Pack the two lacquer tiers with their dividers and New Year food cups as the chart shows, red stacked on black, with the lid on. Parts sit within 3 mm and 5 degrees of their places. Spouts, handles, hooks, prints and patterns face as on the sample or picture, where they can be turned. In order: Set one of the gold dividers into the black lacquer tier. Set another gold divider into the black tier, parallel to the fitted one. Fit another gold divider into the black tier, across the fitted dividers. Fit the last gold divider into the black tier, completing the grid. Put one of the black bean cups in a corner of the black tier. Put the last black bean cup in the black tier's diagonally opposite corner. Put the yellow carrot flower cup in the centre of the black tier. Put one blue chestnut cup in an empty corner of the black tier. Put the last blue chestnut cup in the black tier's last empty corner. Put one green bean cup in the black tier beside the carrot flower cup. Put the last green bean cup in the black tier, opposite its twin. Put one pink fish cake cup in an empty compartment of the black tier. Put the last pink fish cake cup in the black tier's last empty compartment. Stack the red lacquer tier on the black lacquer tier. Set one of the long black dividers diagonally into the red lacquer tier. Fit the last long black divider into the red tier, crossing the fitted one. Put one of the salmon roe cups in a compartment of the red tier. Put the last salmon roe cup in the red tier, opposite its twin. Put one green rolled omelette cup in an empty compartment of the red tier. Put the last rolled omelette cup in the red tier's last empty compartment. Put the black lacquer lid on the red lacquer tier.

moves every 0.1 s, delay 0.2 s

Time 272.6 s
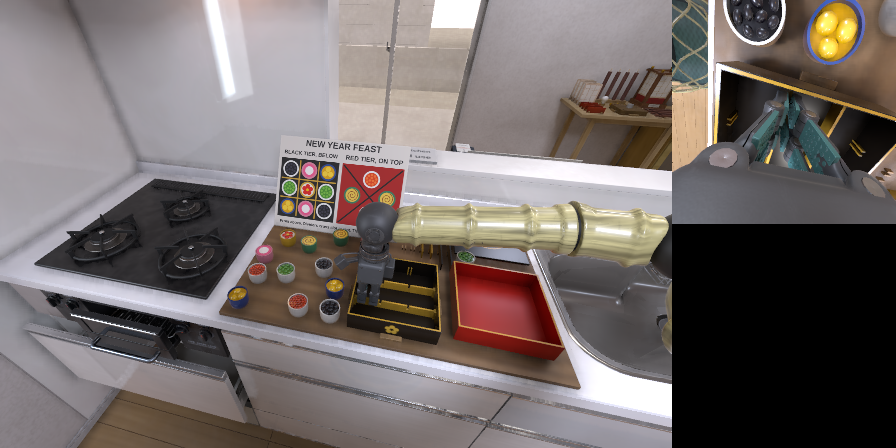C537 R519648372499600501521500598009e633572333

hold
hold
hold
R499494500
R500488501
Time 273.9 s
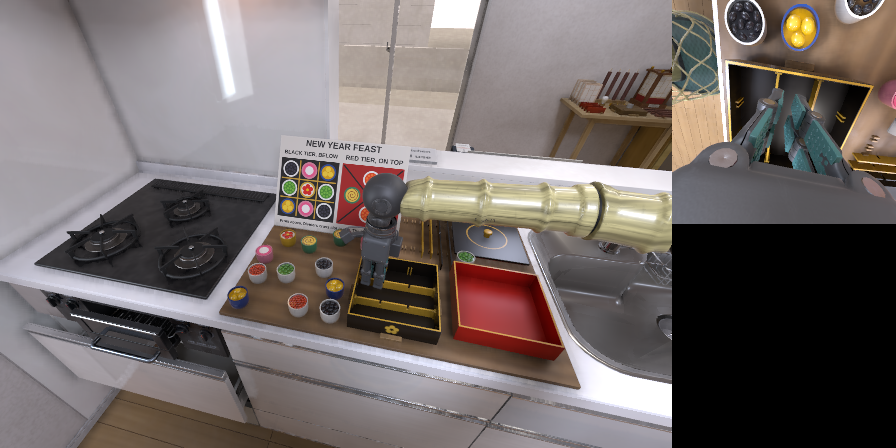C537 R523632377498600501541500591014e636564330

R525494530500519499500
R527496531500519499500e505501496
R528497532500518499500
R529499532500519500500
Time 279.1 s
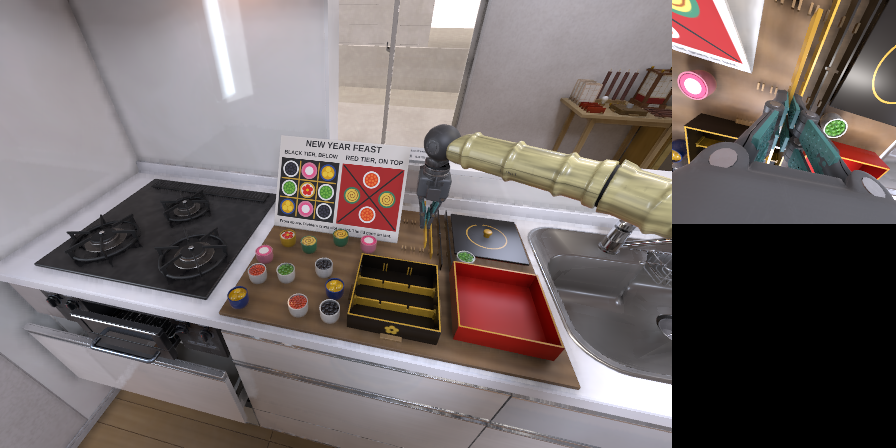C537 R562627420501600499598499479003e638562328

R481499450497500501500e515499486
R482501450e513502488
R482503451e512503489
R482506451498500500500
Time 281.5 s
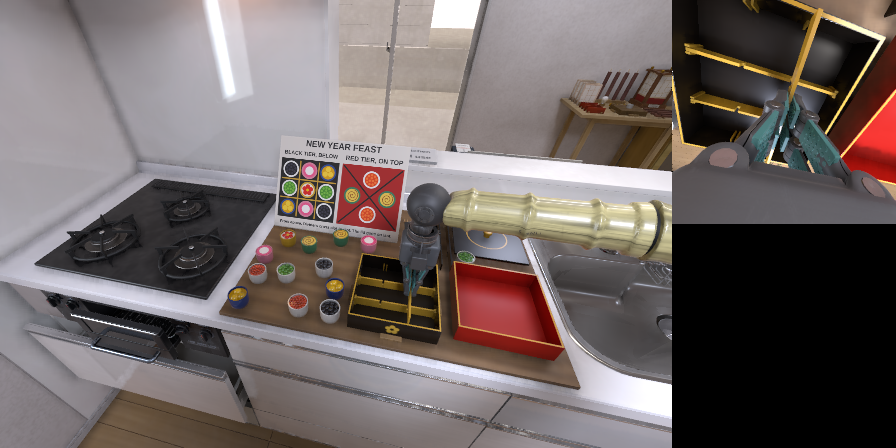C537 R545642375500600499598500479003e650567318

R499509499
R500510500
R500511500
R500511500
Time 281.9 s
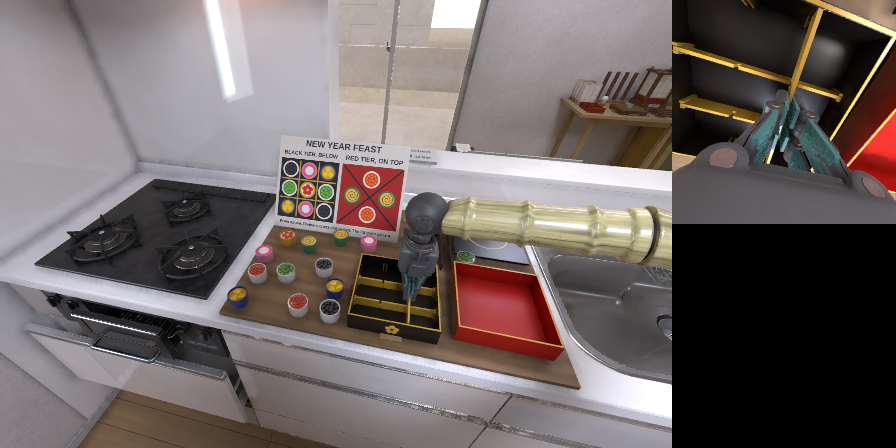C537 R545646375500600500598500479003e650568318

R500510500
R499507499501500500500
R499504500
R500502500
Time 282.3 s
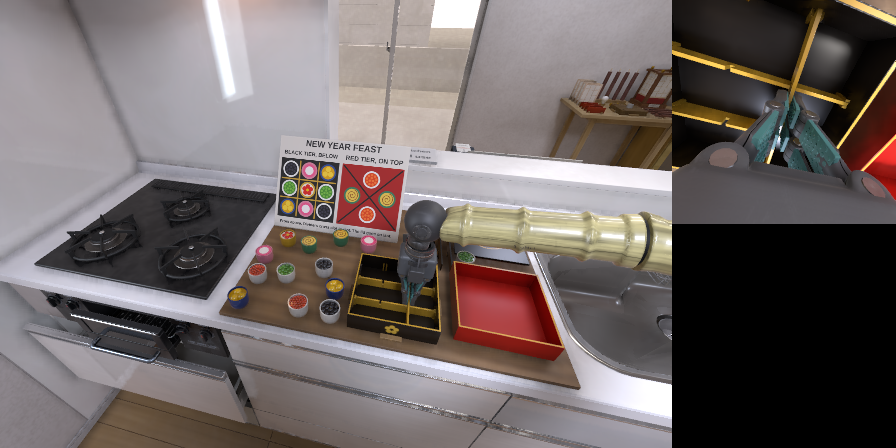C537 R545650375500600500598500479003e649570318

hold
hold
R500500500500500500510
R500500500500500500508
hold
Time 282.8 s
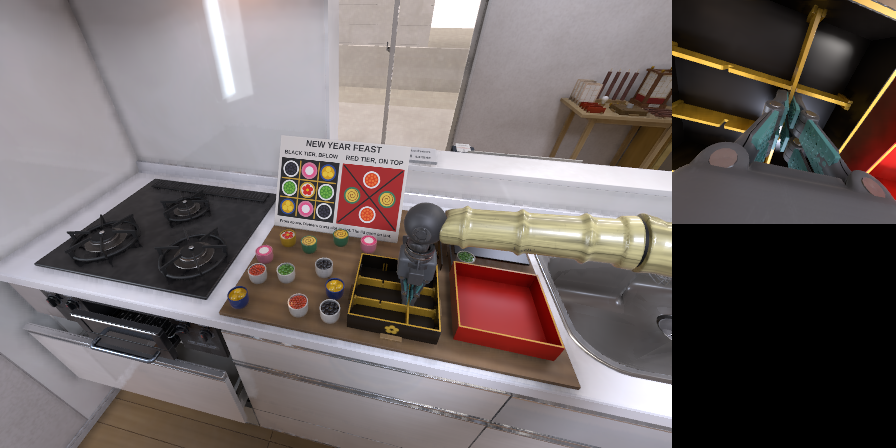C537 R545651375500600500598500479003e649570318

hold
hold
hold
hold
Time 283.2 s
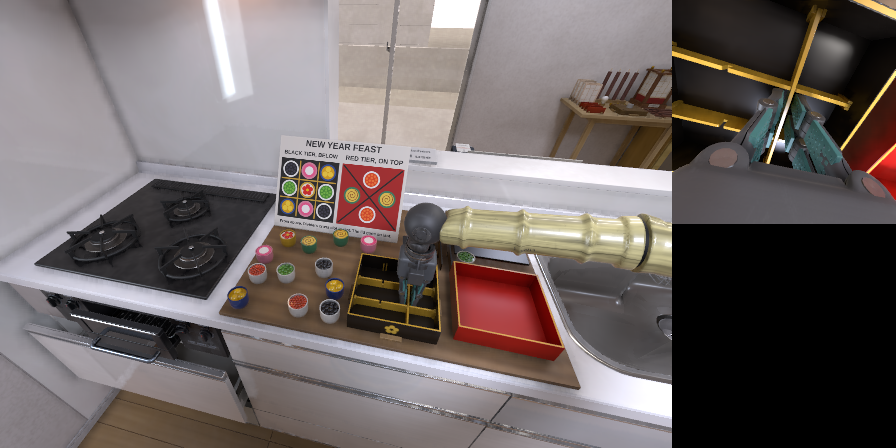C537 R545651375500600500598500479014e649570318

hold
R499495500
R499489501e501498499
R499482501e502496498
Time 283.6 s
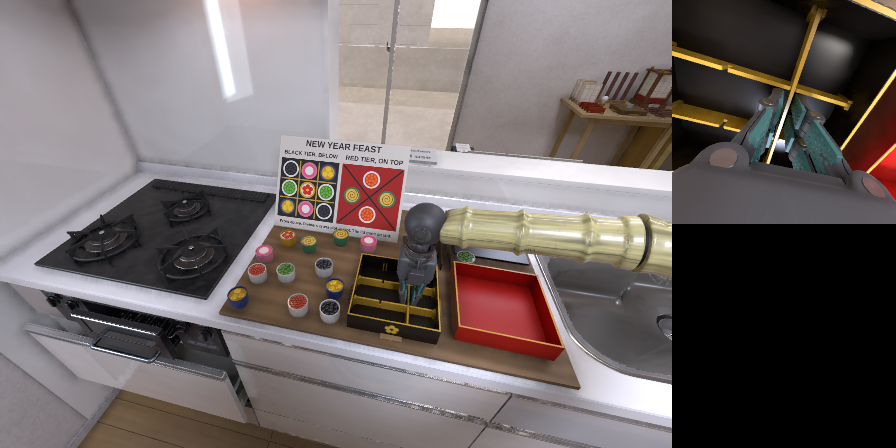C537 R545651375500600500598500479014e649570318

R500477500
R501473501
R502472505
R507472517
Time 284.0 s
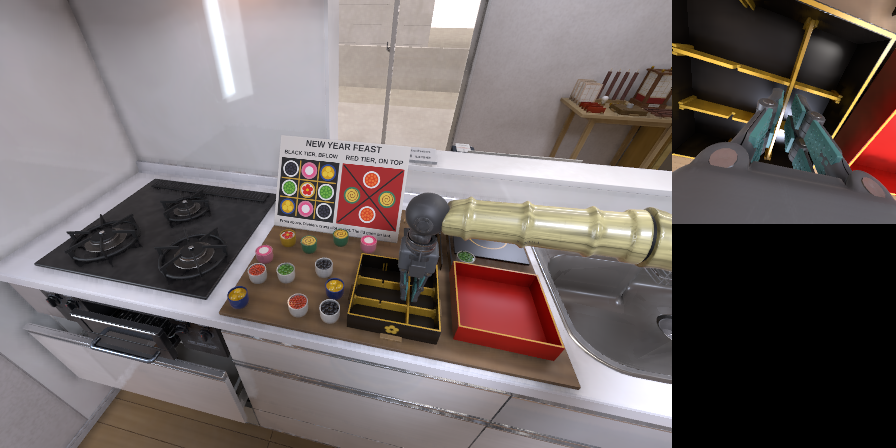C537 R545642375500600500598500479014e650566317

R513475530
R517481540e494495505
R519487545e493499507
R520493546e491499509
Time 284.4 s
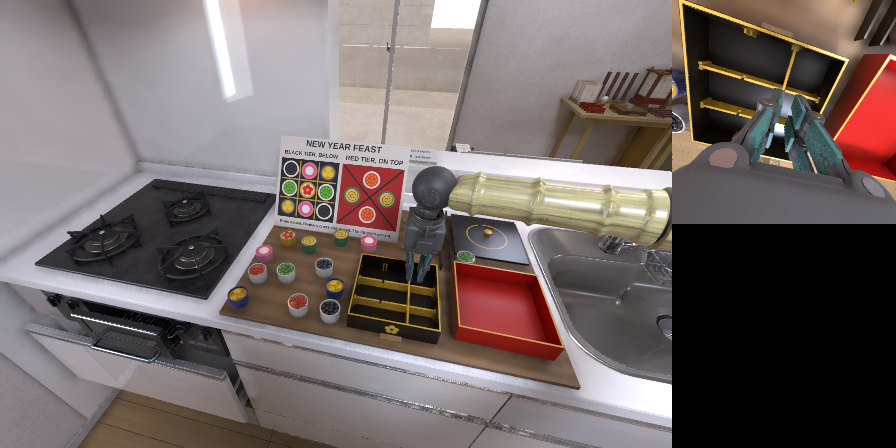C537 R548632382500600500598500479014e650562317

R520496546e490500510
R520498546e489502511
R520500547e487503513
R521502548e485505515
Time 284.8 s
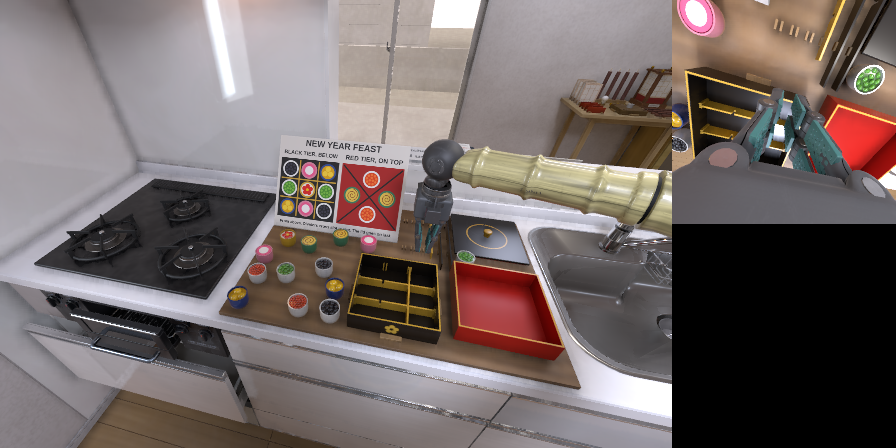C537 R558627405500600499598500479014e644561322

R521504547
R520506546
R519508545
R517513539
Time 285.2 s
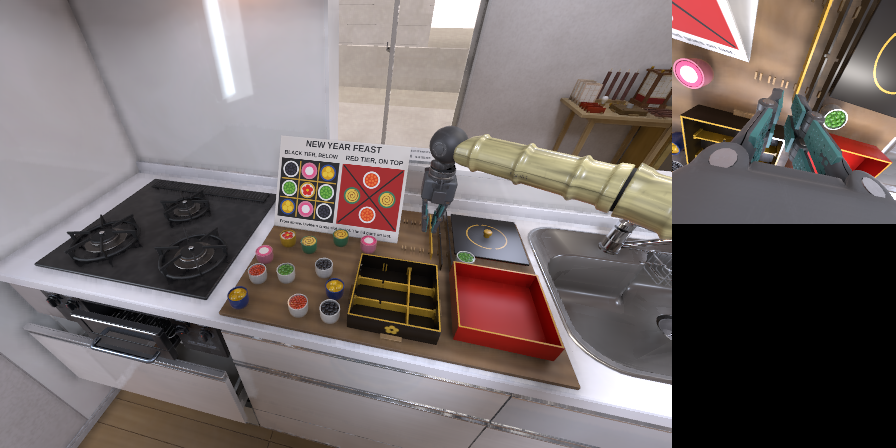C537 R566628423500600499598500479014e639564327

R513516530
R508515518
R503512508
R501507502
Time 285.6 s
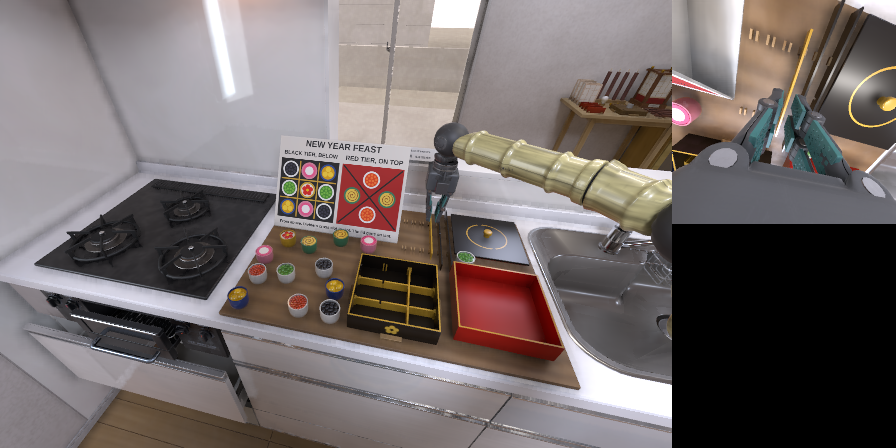C537 R574634441500600499598500479014e630567335

hold
hold
hold
R500503498
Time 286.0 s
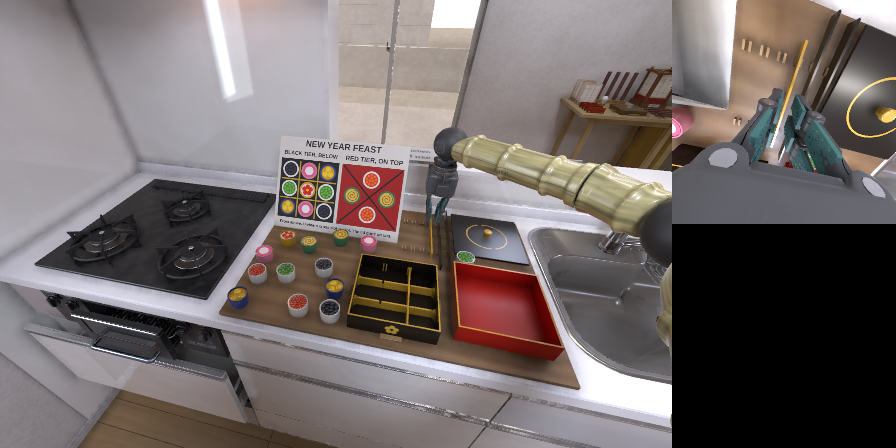C537 R574636442500600500598500479014e629568335

R501508495
R502514492
R502518492e506511497
R500520494e504511498
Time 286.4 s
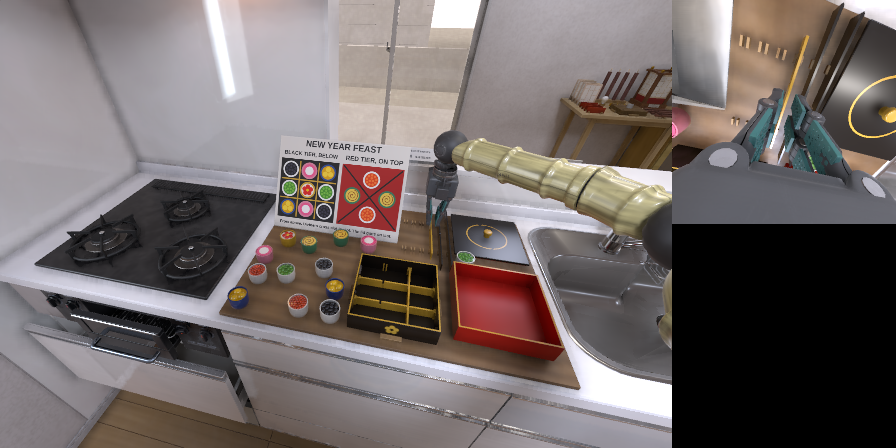C537 R575639441500600500598500479014e630569335

R500520497e502510499
R500518499e499509502
R500516500e499508501
R499510500e500505500
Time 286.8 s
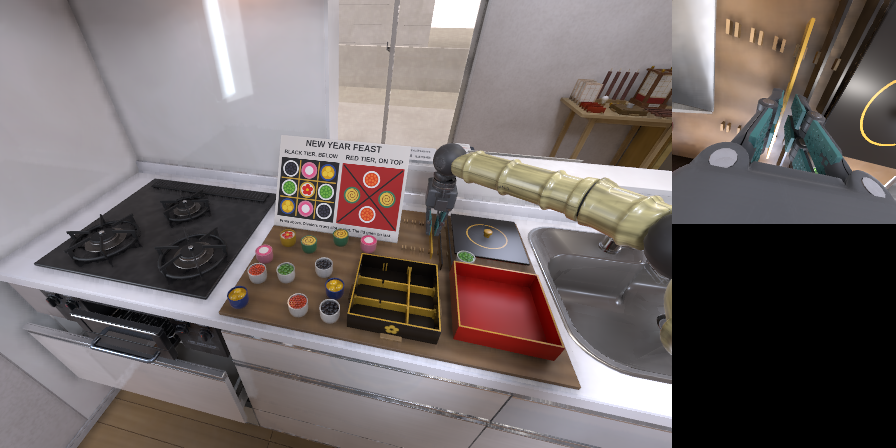C537 R575648439500600500598500479014e632574333

R499508499
hold
R500501500
R500499500500500499486
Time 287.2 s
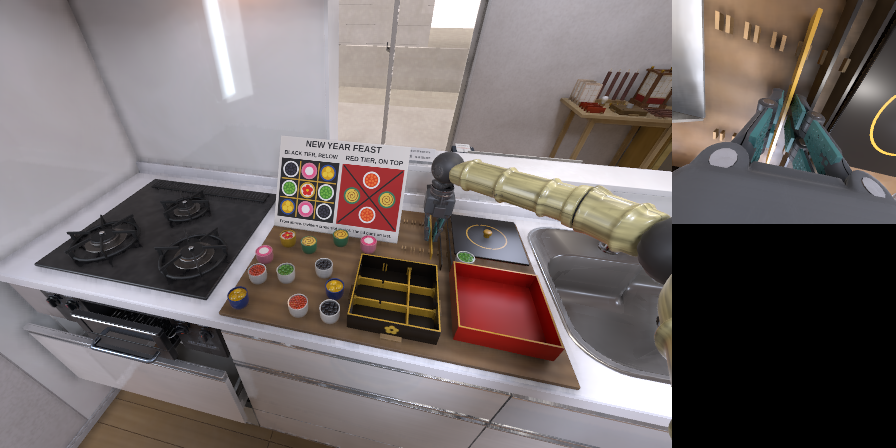C537 R575652439500600500598500479014e632576334

hold
hold
hold
hold
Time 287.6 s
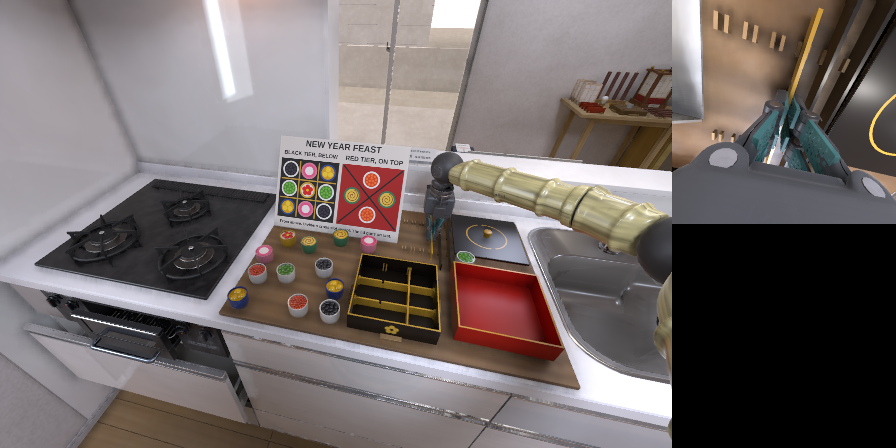C537 R575652439501600500598499479004e632576334

hold
hold
R500494500
R500486500
R498474498
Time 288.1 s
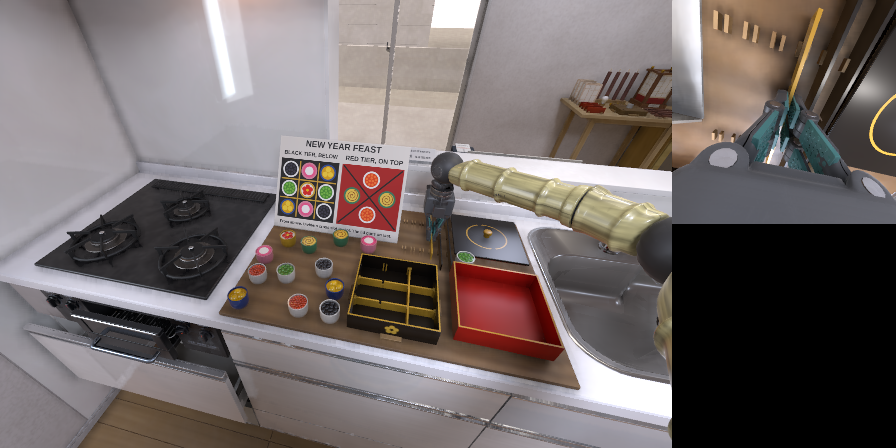C537 R575652439501600500598499479003e632576334

R495465494
R488460485499500500500
R481460475
R473467467498500500500e509485491
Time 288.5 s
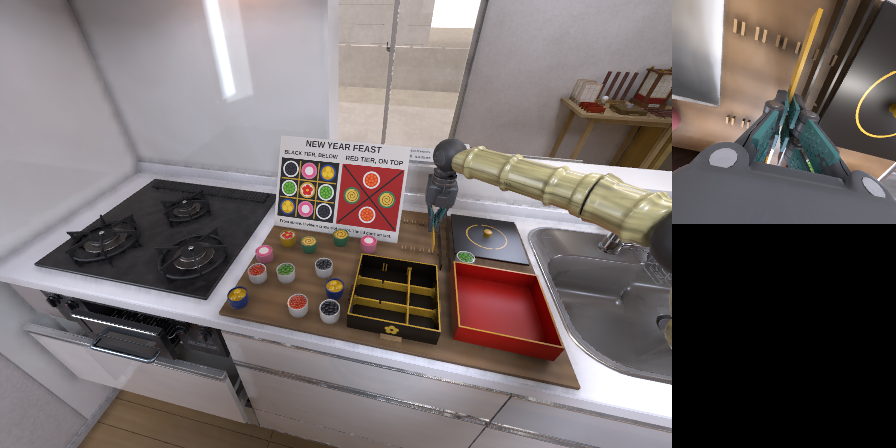C537 R573638436501600500598499479003e634568332

R469477462
R467486458498500501500
R465491457498500501500
R465496456498500501500
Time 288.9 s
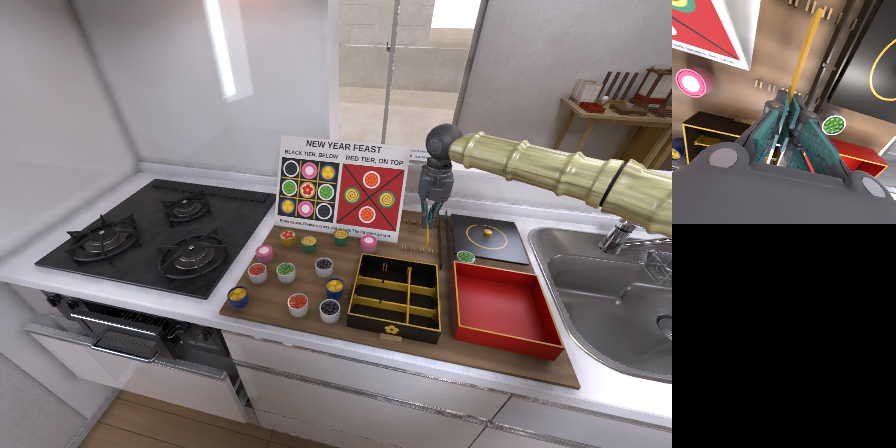C537 R561626419501600499598499479003e638562328

R464499456498500501500e503499497
R465502456498500501500e501501499
R465503456e499501501
R465505456498500501500e497501503
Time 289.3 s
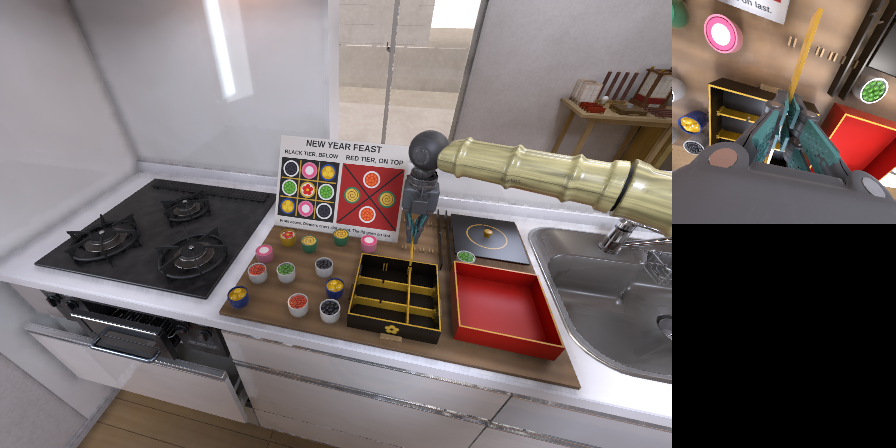C537 R546625400500600497598499479003e640560326

R466509457e496503504
R470514463498500501500
R476518470
R486518483
